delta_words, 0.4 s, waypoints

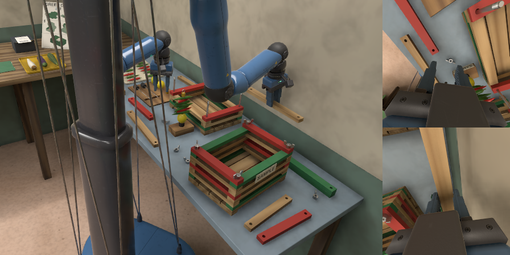R 385 648 1222, 15 99 9, 81 -17 56, 30. L -90 684 1355, 1 100 0, 100 -1 -6, 42. Base. Camera 843, 4 55 84, 100 -7 0

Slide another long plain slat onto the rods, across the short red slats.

R left 70 up 8 away 92 tipaway 0 close 30 L left 55 down 58 near 74 ccw 25 B500500500
